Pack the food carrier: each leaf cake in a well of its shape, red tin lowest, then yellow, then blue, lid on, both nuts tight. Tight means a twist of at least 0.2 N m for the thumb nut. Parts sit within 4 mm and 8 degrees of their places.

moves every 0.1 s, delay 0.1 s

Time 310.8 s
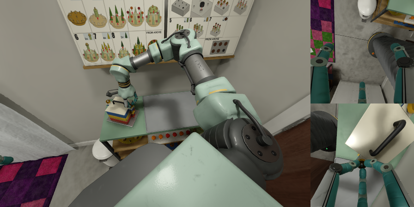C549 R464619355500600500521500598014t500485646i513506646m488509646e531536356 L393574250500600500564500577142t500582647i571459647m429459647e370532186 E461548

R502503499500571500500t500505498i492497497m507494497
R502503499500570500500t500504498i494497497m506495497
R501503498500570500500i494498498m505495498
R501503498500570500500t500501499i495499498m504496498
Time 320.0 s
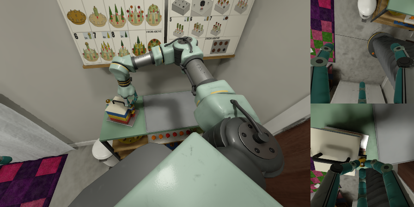C549 R464617354500600500588500453014t500485647i513508646m487508646e533542357 L393573250500600500564500577142t500582647i571459647m429459647e370532186 E461548

R501499499499436500500
R501498499500436500500
R501498500500436501500
R502499499500436501500
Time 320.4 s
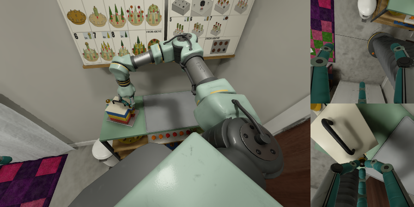C549 R464617354500600500596500527014t500485647i513508646m487508646e532539357 L393573250500600500564500577142t500582647i571459647m429459647e370532186 E461548

R502499500500440500500
R501499499500458500500
R501499500500478500500
hold
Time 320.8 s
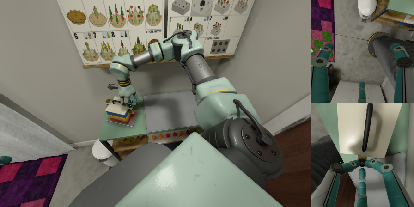C549 R464617354500600500557500582014t500485647i513508646m487508646e532537356 L393573250500600500564500577142t500582647i571459647m429459647e370532186 E461548

hold
hold
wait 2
R501504499
R501509499500503500500
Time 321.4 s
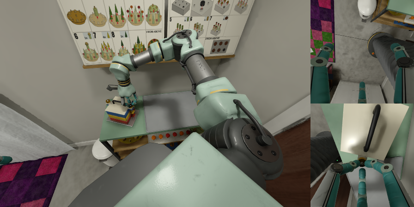C549 R464617355500600500551500586014t500485647i513508646m487508646e532536356 L393573250500600500564500577142t500582647i571459647m429459647e370532186 E461548

R501509499500521500500
R501505499500542500500
R502503499500557500500
R502502499500563500500t500499500i500500501
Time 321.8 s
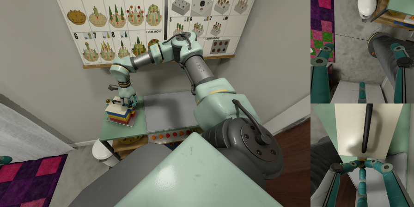C549 R464619355500600500568500574014t500485647i513507646m487509646e532539357 L393573250500600500564500577142t500582647i571459647m429459647e370532186 E461548

R502502499500564500500m500498501
R501502499500565500500i500501501e499509501
R501502499500565500500m499497500
R501503499500565500500m499496500
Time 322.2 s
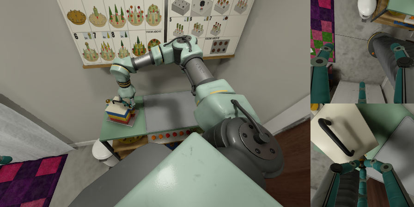C549 R464619355500600500600500507014t500485646i513506646m488510647e533541357 L393573250500600500564500577142t500582647i571459647m429459647e370532186 E461548

R501503499500564500500i500503501m498495500
R501502499500564500500m498494501
R500502500500565500500t500501500m497494501
R501503500500565500500m496495501
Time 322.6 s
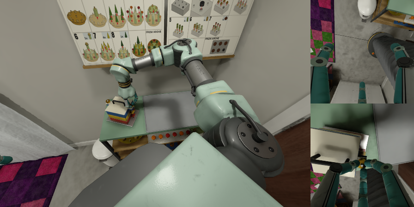C549 R464619355500600500577500436014t500485646i514507647m489509646e533544358 L393574250500600500564500577142t500582647i571459647m429459647e370532186 E461548

R500503500500565500500i498503500m496495500
R501503500501565500500m496494500
R502503501500565500500i499501500
R502503500500565500500t500498501i498501500
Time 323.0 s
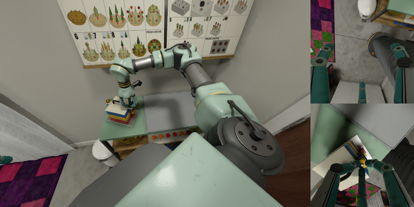C549 R464619355500600500511500401014t500486646i514508647m486505647e534548358 L393574250500600500564500577142t500582647i571459647m429459647e370532186 E461548

R502503500500565500500i497502500m499499500
R502503500500565499500
R502502499500564499500i497501499m501502500e499511500
R502501499500561500500t500493501i500503499m499505500
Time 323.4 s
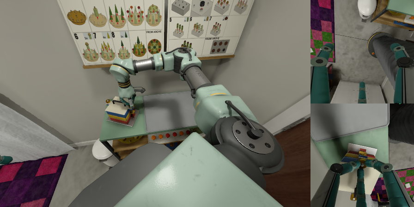C549 R464619355500600501438500421015t500486646i514508647m484504647e534553358 L393574250500600500564500577142t500582647i571459647m429459647e370532186 E461548

R501497500500543500500t500485501i507508500m492509500
R501492500500520500500t500484501i509510500m490509500
R501491500500486500500t500492500i509505500m490507500
R501493499500458500500t500500499i504500500m497502500
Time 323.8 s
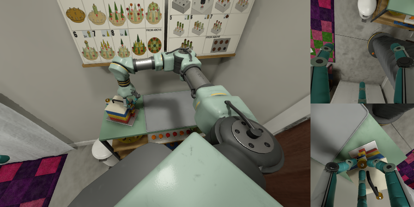C549 R464617355501600500406501465032t500473647i518513647m479512647e534553358 L393572250500600500564500577142t500582647i571459647m429459647e370531186 E461548

R502496499500441500500m501499500
R502498499500435500500
R501498499500434500500t500501500
R501499499500434500500
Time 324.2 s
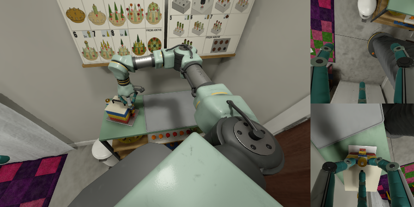C549 R464615355500600501441501419037t500473646i523513647m477514647e534549358 L393572250500600500564500577142t500582647i571459647m429459647e370531186 E461548

R501499500500434500500
R501499500499434500500
R501499500499434500500
R501500499500437500500
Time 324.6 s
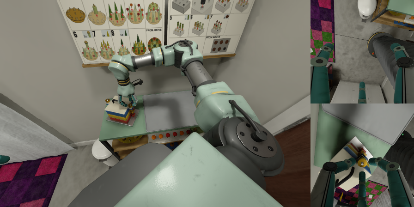C549 R464615354500600501517501401036t500474646i523513647m477513647e534545357 L393572250500600500564500577142t500582647i571459647m429459647e370531186 E461548

R501505499500455501500
R501510499
R501512499
R502510500500499500500
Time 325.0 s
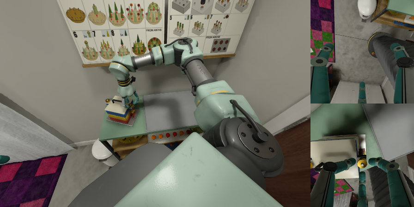C549 R464617354500600500568500427036t500474646i523513647m477513647e534543357 L393572250500600500564500577142t500582647i571459647m429459647e370531186 E461548

R501506499
hold
R501500499
hold
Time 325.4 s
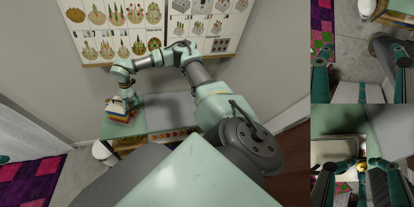C549 R464620354500600500569500428036t500474646i523513647m477513647e533545357 L393572250500600500564500577142t500582647i571459647m429459647e370531186 E461548

hold
hold
hold
R502499500
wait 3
Rt500504500i497498500m504498500
Rt500512500i490494500m511494500
